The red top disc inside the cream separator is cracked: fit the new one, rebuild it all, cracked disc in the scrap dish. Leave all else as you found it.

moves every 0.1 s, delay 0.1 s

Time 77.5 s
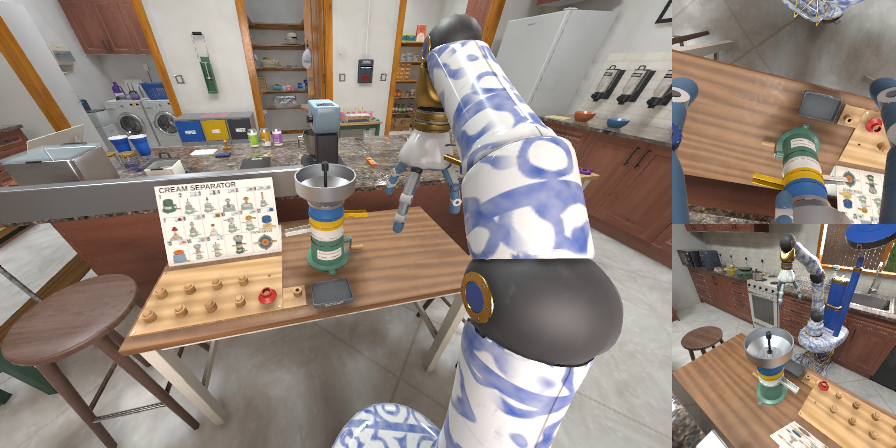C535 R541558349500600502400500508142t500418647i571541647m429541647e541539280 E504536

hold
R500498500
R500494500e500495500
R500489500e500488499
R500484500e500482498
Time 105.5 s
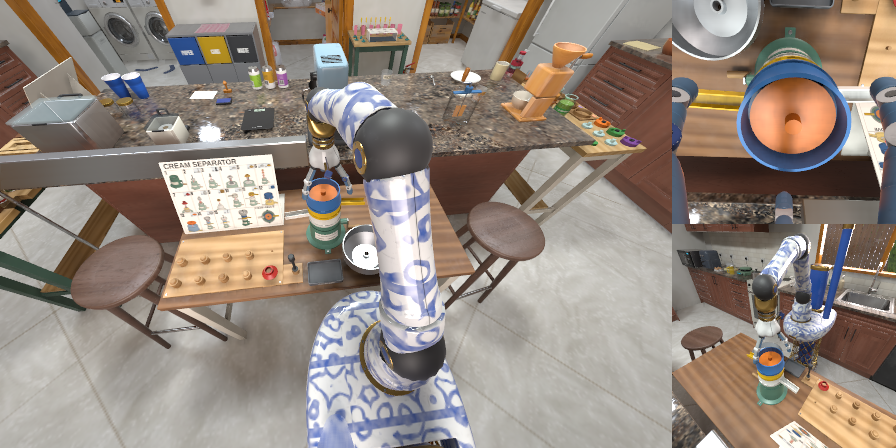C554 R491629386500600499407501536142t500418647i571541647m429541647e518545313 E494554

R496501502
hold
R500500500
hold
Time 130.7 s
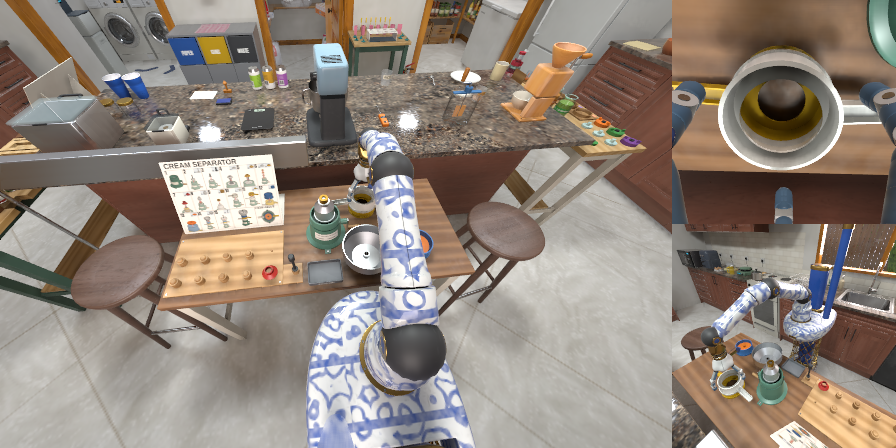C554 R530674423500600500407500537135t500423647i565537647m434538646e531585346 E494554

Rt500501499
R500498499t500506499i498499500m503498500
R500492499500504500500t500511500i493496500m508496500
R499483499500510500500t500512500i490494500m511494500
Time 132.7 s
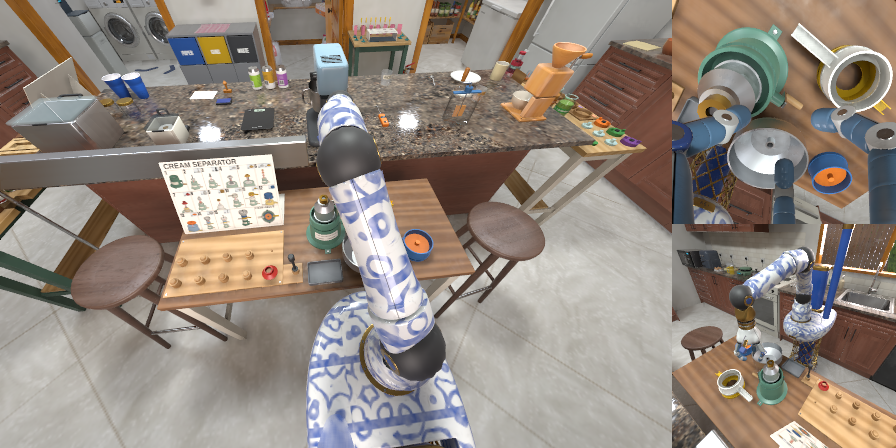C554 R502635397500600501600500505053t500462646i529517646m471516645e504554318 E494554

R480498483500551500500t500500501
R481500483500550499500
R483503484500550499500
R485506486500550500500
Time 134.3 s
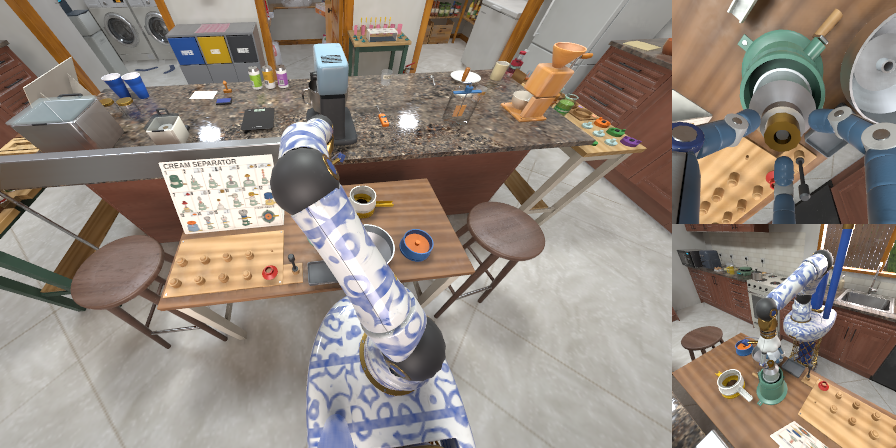C554 R490645387500600500531500405042t500471647i525515646m474515647e490557310 E494554

Rt500510500i490494500m510494500
Rt500503498i497498498m504498498
Rt500508495i492496495m509495494
Rt500514492i486492490m516490489
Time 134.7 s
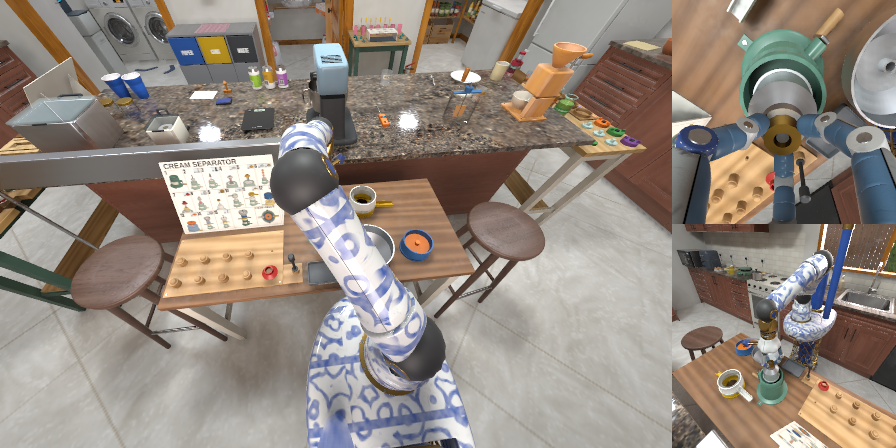C554 R490646387499600500531500405027t500477646i518510645m481511646e490557310 E494554

Rt500513494i488493493m514492492
Rt500509496i492495496m510494495
hold
R500499499500496499500
R500499499500477500500m510493495e502499501
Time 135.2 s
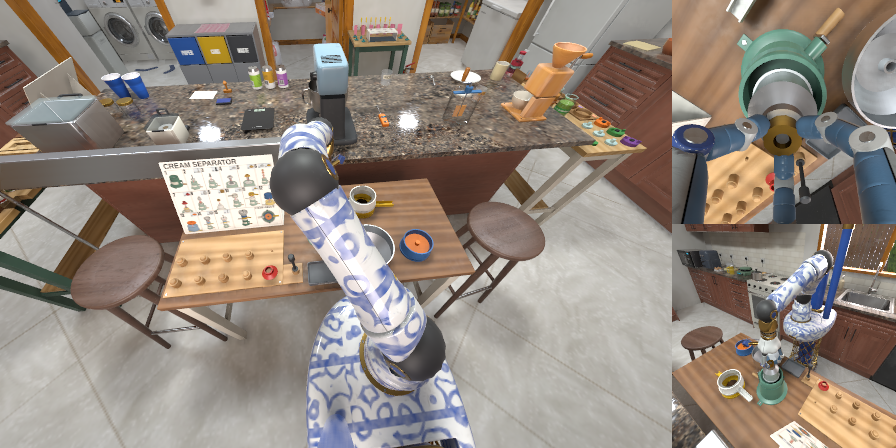C554 R490646387500600500533500406026t500478646i517510645m482510645e490557310 E494554

R500499500499457500500
R500499500499447500500t500511495i490494495m512493494
R500499499500445501500t500513495i488493494m514492493
R500499499500445501500t500514493i486491492m516491491
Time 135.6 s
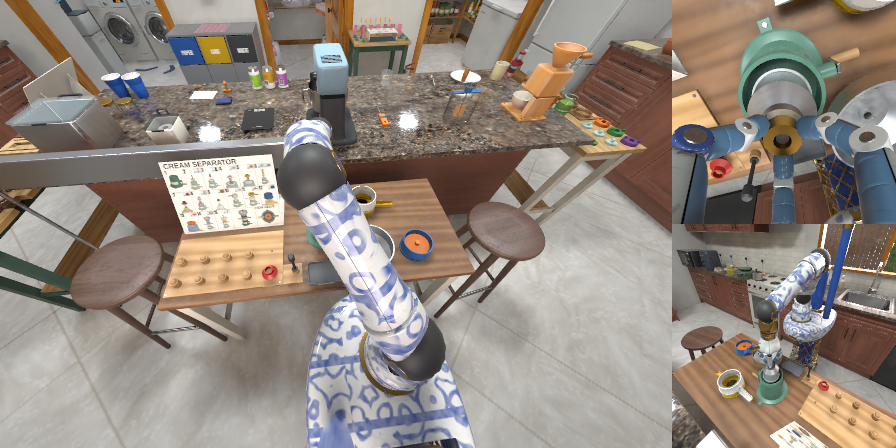C554 R490646387500600500587500450026t500478646i517510645m482510645e494554311 E494554

R500499499499445500500t500514494
R500499499499445500500
R501499499499445501500m515490492
R501499498499445501500
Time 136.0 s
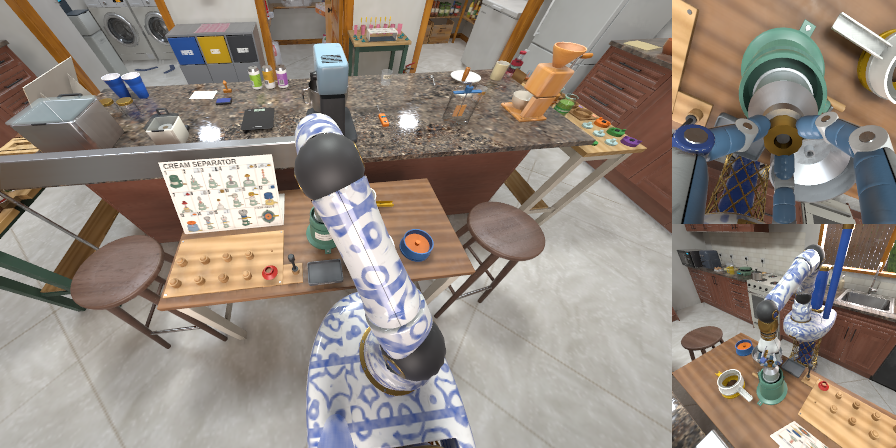C554 R490646387500600500596500529025t500479645i518510645m482511645e500552313 E494554

R501499498499445501500
R500499498500444501500
R501499498500444500500
R501499498499445500500
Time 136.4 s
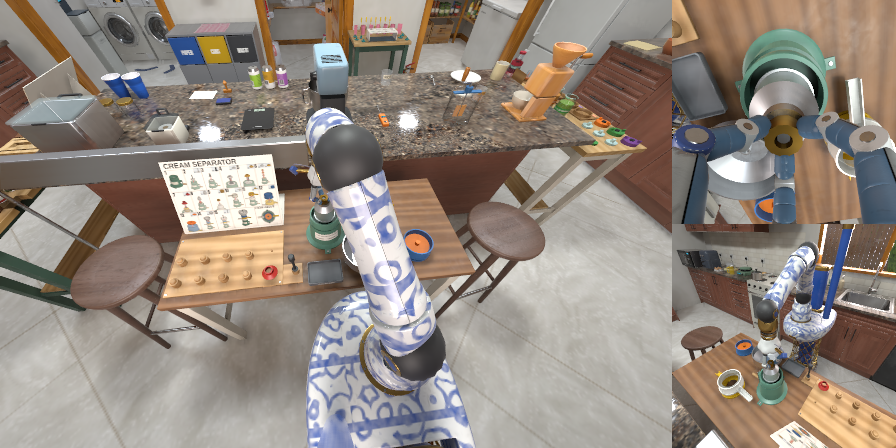C554 R490646387500600501543499590025t500479645i518510645m482511645e506550314 E494554

R501499499499445500500
R501499499499445501500m515488491e509498503
R501499499499445501500
R501499499499445500500
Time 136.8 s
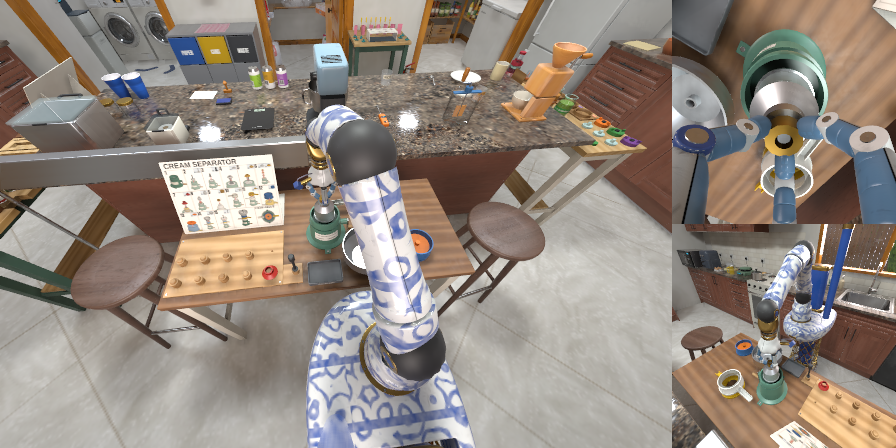C554 R490646387500600500464500593025t500479645i517511645m482511645e511550316 E494554

R501499499500445500500
R501499499500445501500
R501499499499445501500
R501499499499445500500
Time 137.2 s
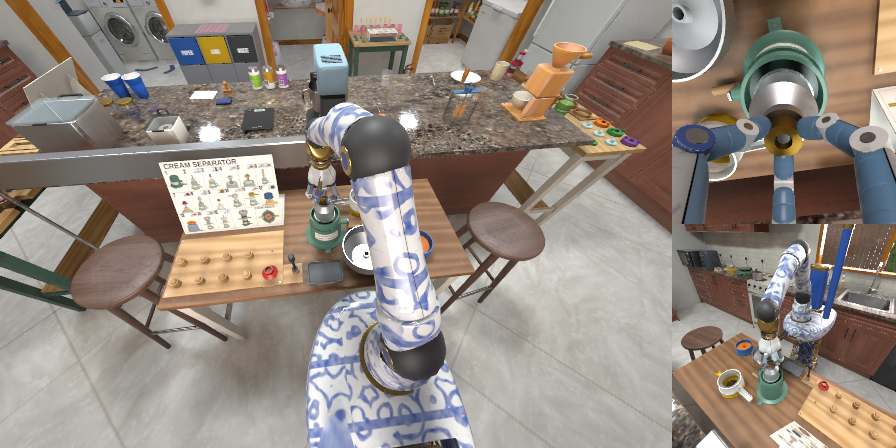C554 R490646387500600500407500537025t500479645i517511644m481510645e516549318 E494554

R501499499500446500500
R501499499500445501500
R501499500500445501500i488490493
R500499500500445500500
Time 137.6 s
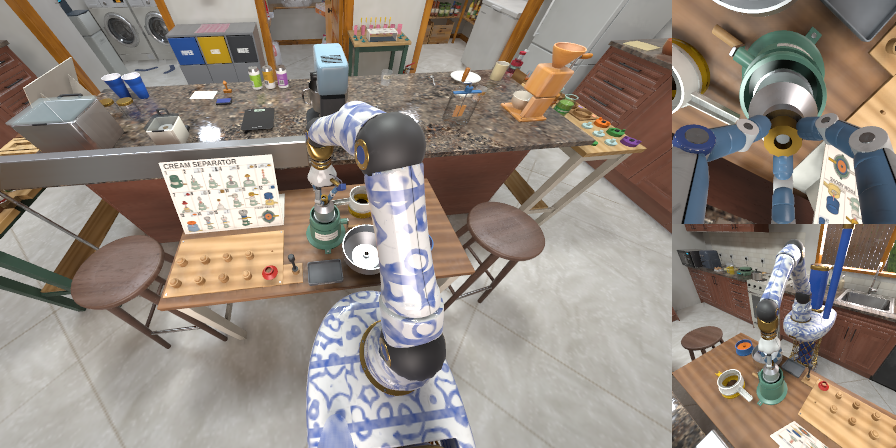C554 R490646387500600500409500458025t500479646i517511644m481510645e521549320 E494554

R500499500500445500500
R500499500499445501500
R500498500499445501500
R500498499500445501500e509501503
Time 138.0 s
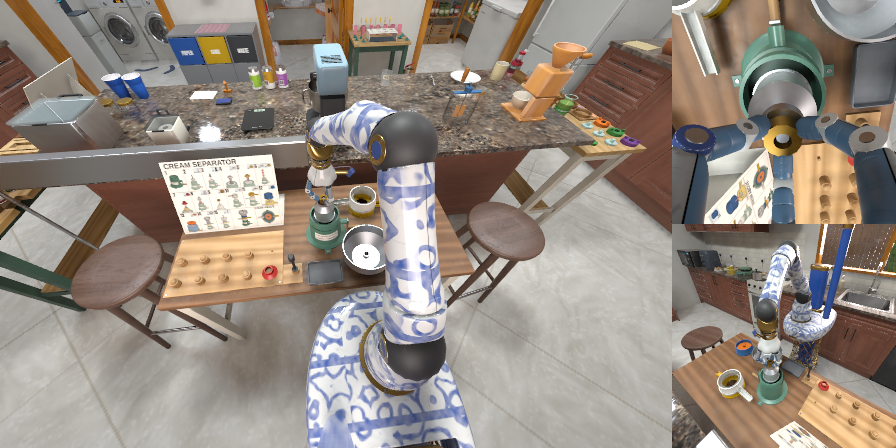C554 R490646387500600500469500405025t500479646i517510644m481510645e526551322 E494554

R500497499501447501500
R499497499500454500500
R499497500500463500500
R499498499500468501500e520507509
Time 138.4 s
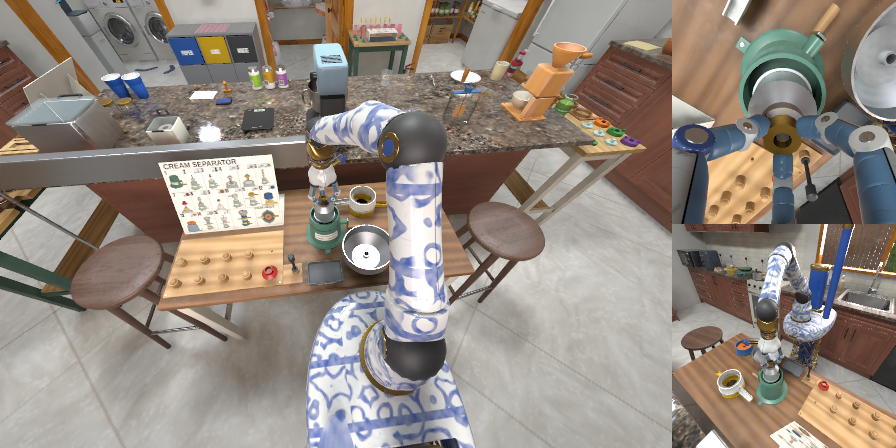C554 R490646386500600500536500407025t500479646i517510645m482510645e530552324 E494554

R499497499500476501500e528511512
R500497500500488501500
R499497499
R499497499
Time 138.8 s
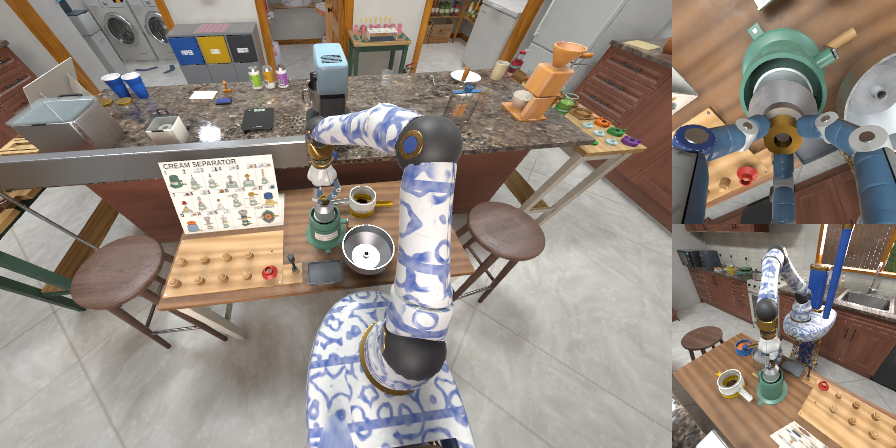C554 R490646387500600500556500417025t500478646i518510645m482510645e537554327 E494554

hold
Rt500507497i493495497m508495496
R499499499t500499500i500500501m501500500e503502502
R499499499500502500500i501500500m499500500e505503503
R499499499500505500500t500498500i501501500m498500500e504503503
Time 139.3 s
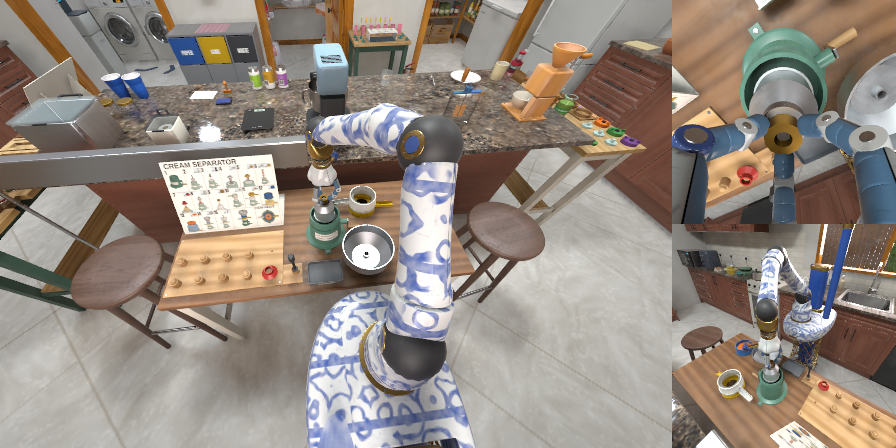C554 R490646387500600500556500417028t500477646i520510646m482511646e538555328 E494554

R500500500500518500500t500498500i501501499m498501500
R500500500500539500500t500497500i501501499m497501500
R500500499500553500500t500497500i502502499m497502500
R500501499499558499500
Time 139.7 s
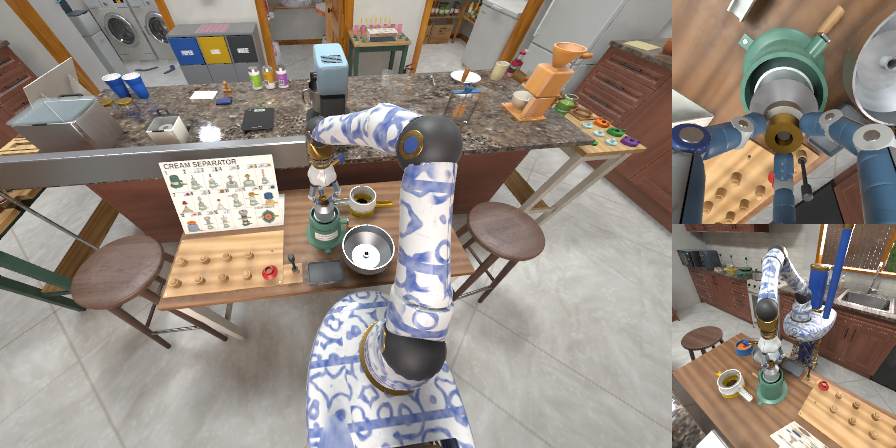C554 R490646387500600501519501402033t500474646i521511645m479511646e537554327 E494554

R501500500499558499500t500498500i502502500m497502500
R500500501500558499500t500498500i502502501
R500499500500558499500i502502501m497502500
R500499500500559499500i502501501
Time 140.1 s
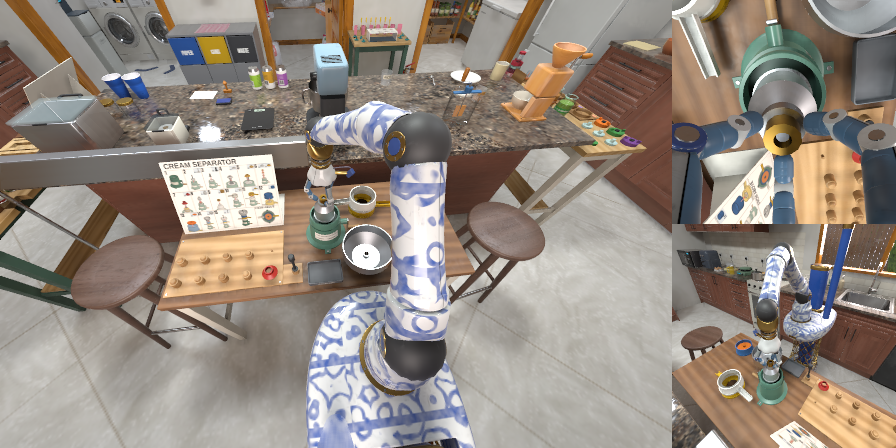C554 R490646387500600500429500429039t500472646i524514646m476514646e530551324 E494554

R500500500500558500500t500499500m499501501
R501500500500558500500
R501500500500558499500
R500500500500558499500
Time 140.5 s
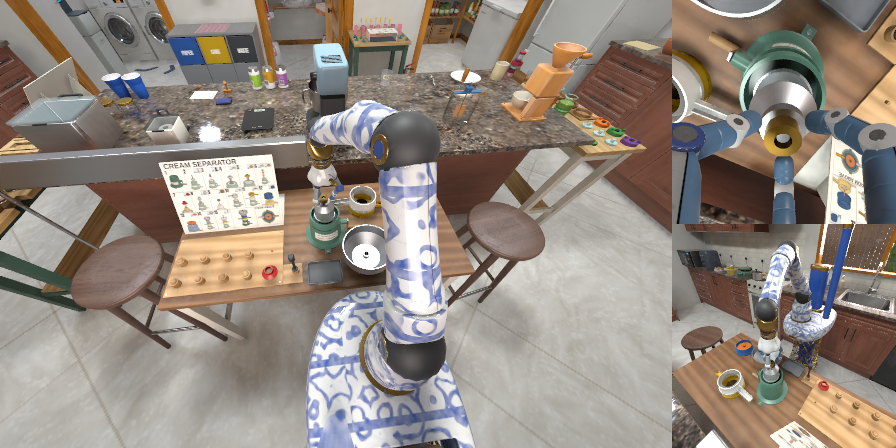C554 R490646387500600500400500508042t500471646i525514646m475515647e524550321 E494554

R500500500500558499500
R500500499500558499500
R500499500500558499500
R500499500500558500500
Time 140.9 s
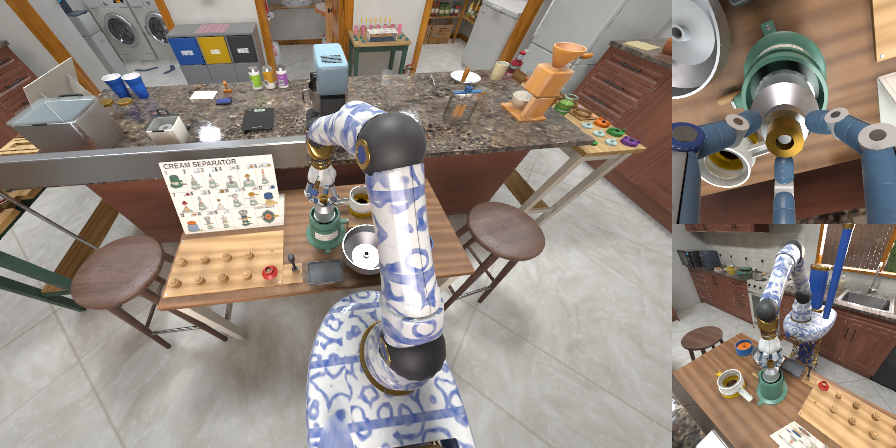C554 R490646387500600500442500581042t500471646i525514646m475515647e519549319 E494554

R501500500500558500500
R501500500500558499500
R500500500500558499500
R500500500501558499500
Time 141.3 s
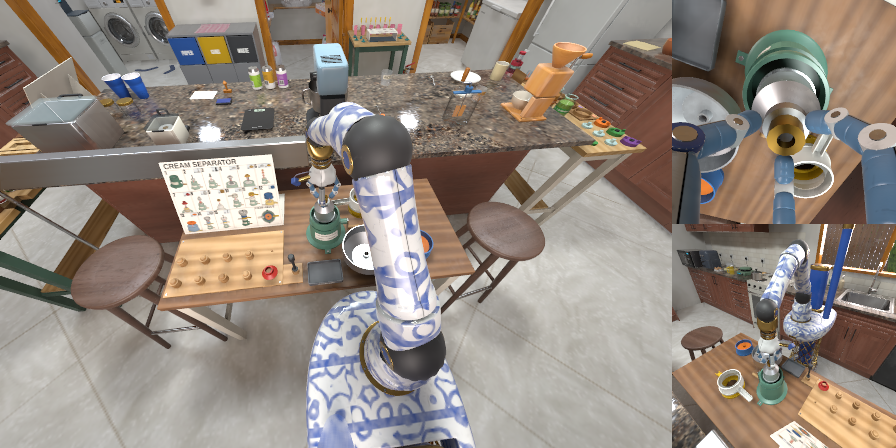C554 R490646387500600500524501597042t500471646i525514646m475515647e514549317 E494554

R501500500501558499500
R500499500501558499500
R500499500500558499500
R500500500500558500500
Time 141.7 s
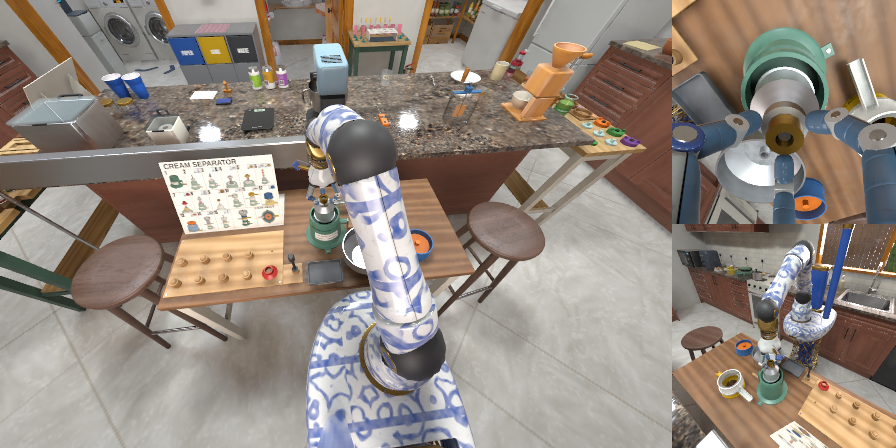C554 R490646387500600500590500544042t500471646i525514646m475515647e508550315 E494554

R501500500501559500500
R501500500501559499500
R500500499500558499500
R500500500500558499500
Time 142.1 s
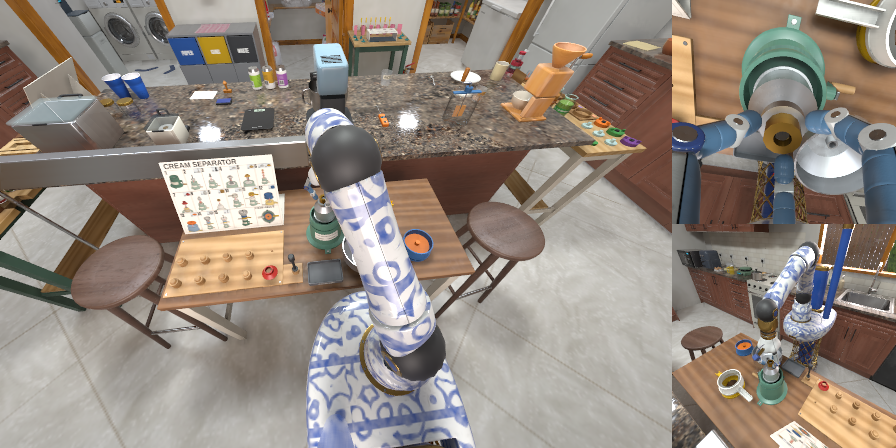C554 R490646387500600500592500460042t500471646i525514646m475515647e503551313 E494554

R500499500501558499500
R500500500501558499500
R500500500500545500500
R500500500500522500500
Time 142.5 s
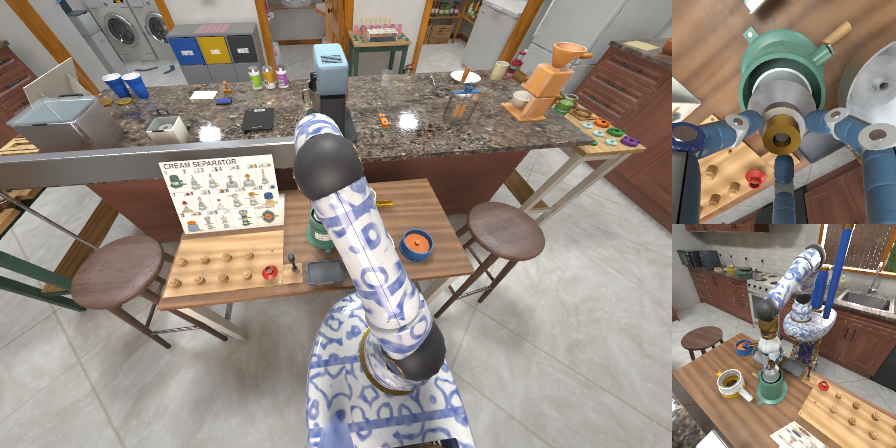C554 R490646387500600500535500406042t500471646i525514646m475515647e498553312 E494554

hold
hold
hold
Rt500505501i496498501m505497500
Rt500510501i491495501m510494500
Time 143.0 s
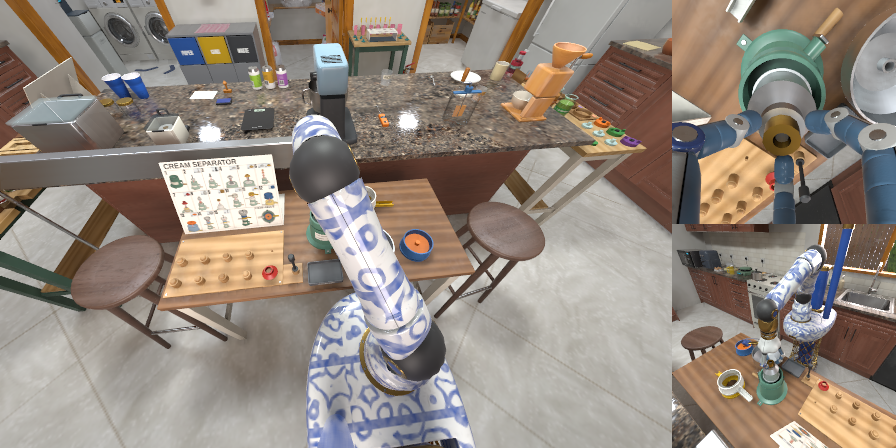C554 R490646387500600500531500405040t500471646i525514646m476514647e497553312 E494554

Rt500512500i490495500m510494500
Rt500503499i496498499m504497499
Rt500507496i493496496m509494495
Rt500513493i486491491m517490490
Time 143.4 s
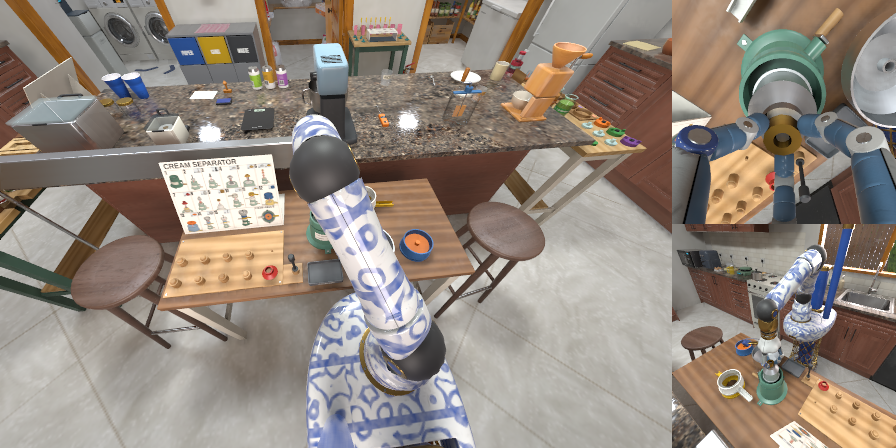C554 R490646387500600500531500405028t500477647i518511647m481511647e497553312 E494554

Rt500512494i489493493m514492492
Rt500511495m513492493
R500499500500488500500i490494495
R500498500500466500500
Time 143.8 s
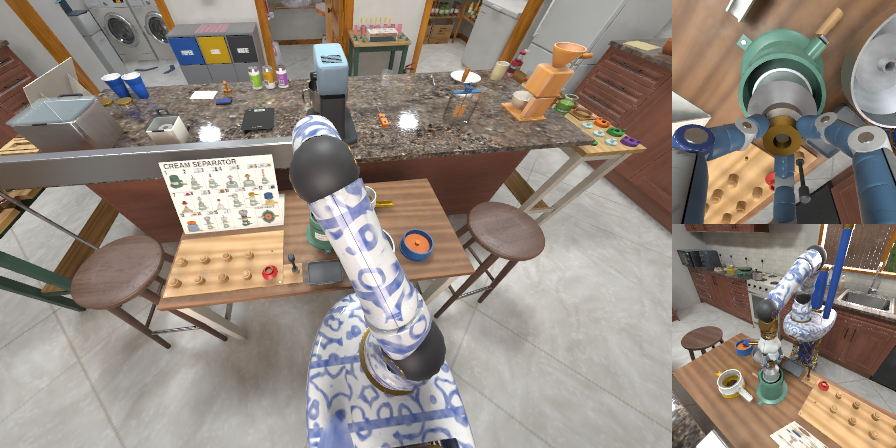C554 R490646386500600500533500405026t500478646i517510645m482511646e497553312 E494554

R501498500500450500500
R501499500500446501500t500511495i489493494m513491492
R501499499499445501500t500513494i487492493m515490491
R500498499499445500500t500514494i485491492m517488490
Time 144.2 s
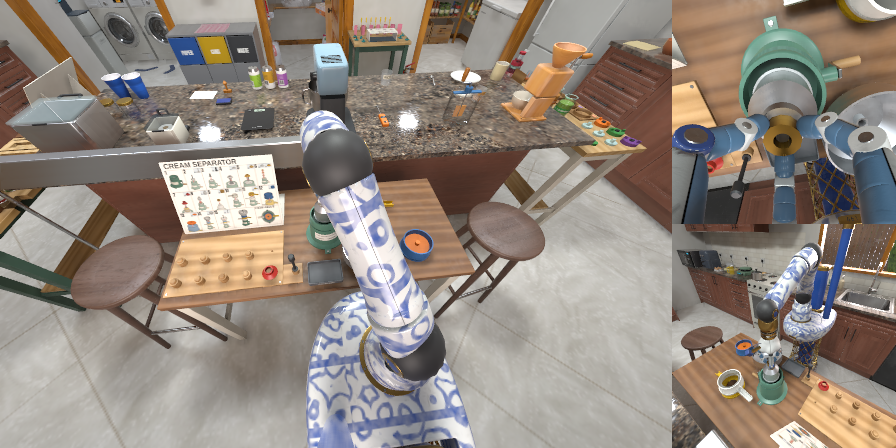C554 R490646387500600500591500459026t500477646i518510645m483511646e503551313 E494554

R500498499500445500500t500516493i484491491
R500498499500445501500
R500498499499445501500t500515493
R500499499499445501500
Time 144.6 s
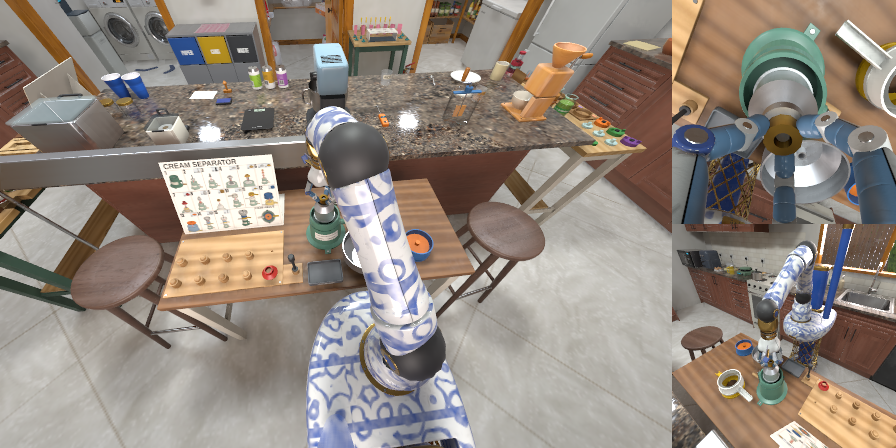C554 R490646387500600500592500539026t500478646i518510645m483511646e508550315 E494554

R500499499499445501500
R501498498500445500500
R501498498500445500500
R501498498499445501500
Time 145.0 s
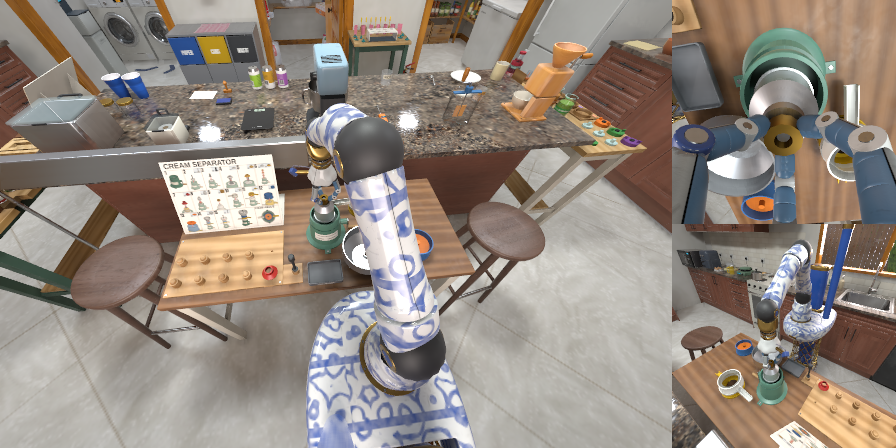C554 R490646387500600501534499594026t500479646i518510645m483511646e513549316 E494554

R501498498499445501500i483490491m516487490
R501499498499445500500
R501498498499445500500
R501498498499445501500
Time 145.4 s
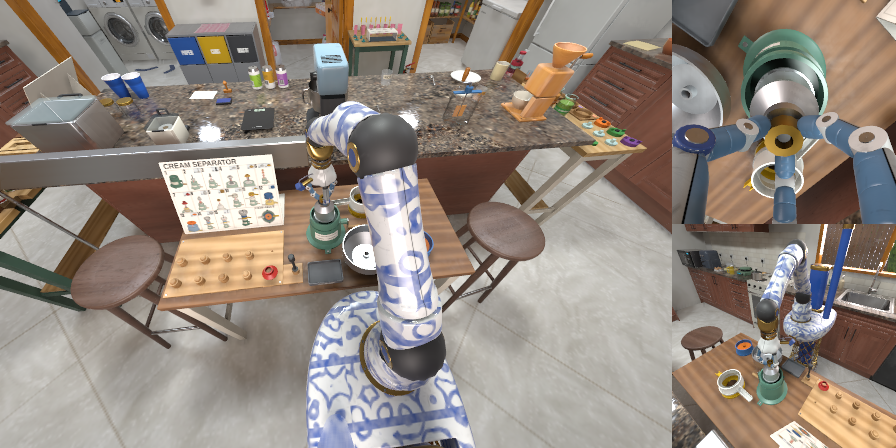C554 R490646387500600500455500589026t500479646i518511645m482511646e518549319 E494554

R501498498500445501500i484489491m517486489
R501498498500445500500
R502498499500445500500
R502498499499445500500
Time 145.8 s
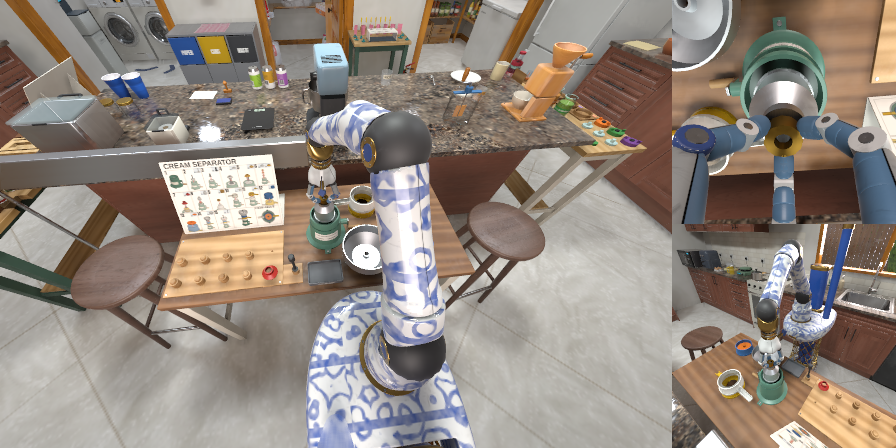C554 R490646387500600501404500528026t500479646i517511645m482510646e524550320 E494554

R502498499499445500500
R502498499500445500500
R502498499500445501500
R502498499500445500500m519488489e509502503
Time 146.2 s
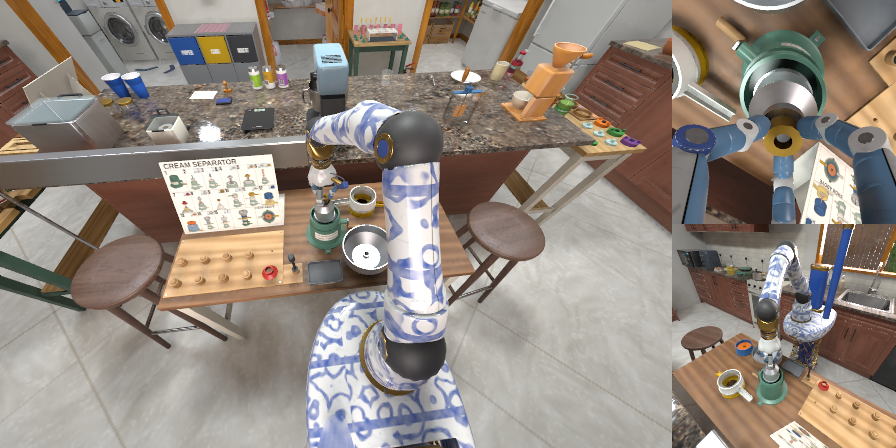C554 R490646387500600500414500449025t500479646i517511645m481510646e529551323 E494554

R501498499500445500500
R501497499500445500500i486488492
R501497500500445501500
R501497500500445501500
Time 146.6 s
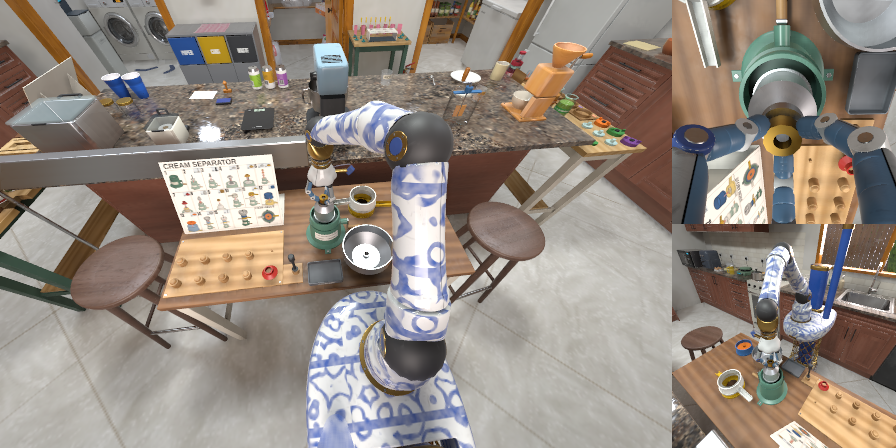C554 R490646386500600500469500405026t500478646i517510645m482510646e532552324 E494554

R501496499500445500500
R501496499500445500500
R501496500500457501500
R501496500500479501500e509503503
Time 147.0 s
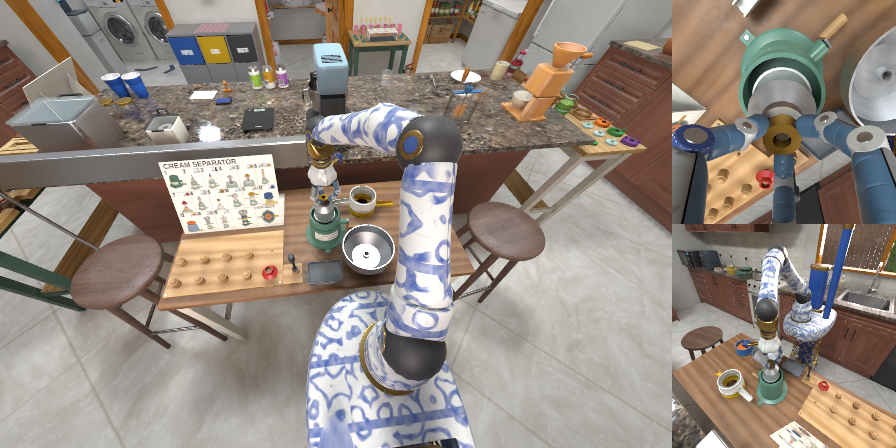C554 R490645386500600500552500414026t500478646i518509646m482510646e538555327 E494554

Re505501501
hold
hold
R500497499t500508497i492495496m509494495
R500498499t500501500i499500500m500500501e504502501
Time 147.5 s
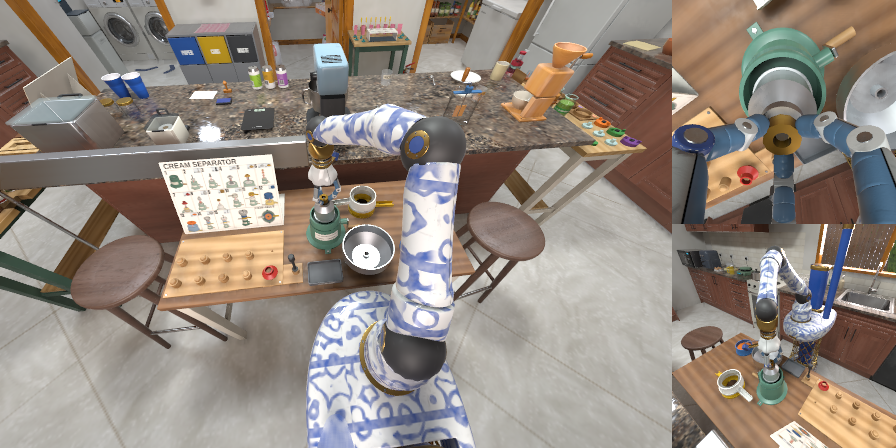C554 R490646386500600500555500417026t500478646i518509646m482510646e539555328 E494554

R500498500500503500500t500499500i501500500m499500500e506503502
R500499500500509500500t500499500i501501500m499501500e504502501
R500500499500528500500t500498499i502501499m499501499
R500500499500547500500t500497499m498501499
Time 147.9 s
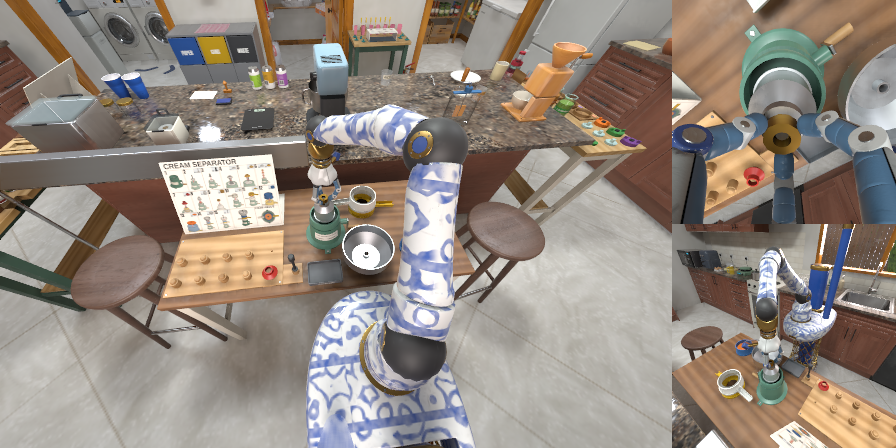C554 R490645386500600500538500408030t500475647i519510646m480512646e540556328 E494554

R500500500500556499500t500495500i505503500m495503500
R500500500500558499500i505503501
R500500500500558500500i504503501
R500499499500558500500m498501500
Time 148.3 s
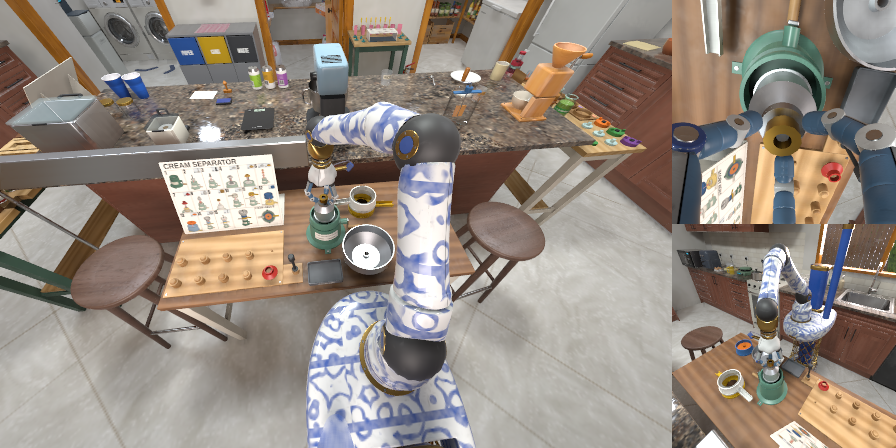C554 R490645387500600500456500410040t500471646i524513646m476514646e534553325 E494554

R500500500499559499500
R500500500499558499500i501501500
R500500500500558499500
R500499500500558499500
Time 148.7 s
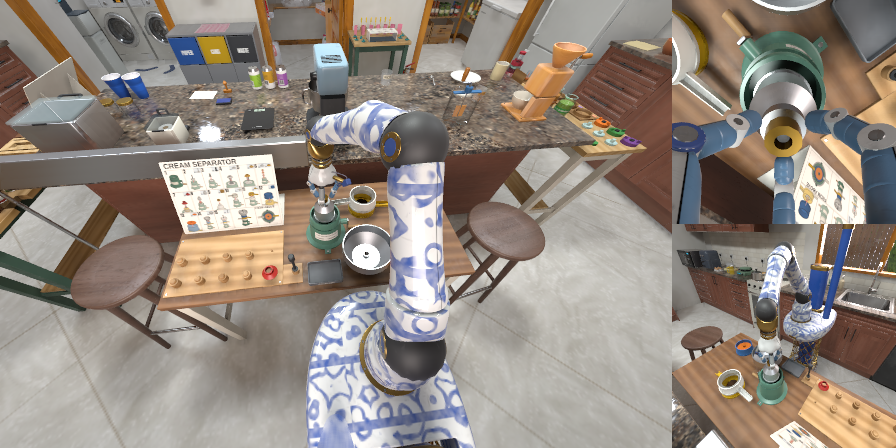C554 R490645386500600500403500476042t500471646i525514646m475515646e528551323 E494554

R500499500500558499500
R500500500500558500500
R500500500501558500500
R500500500500558499500
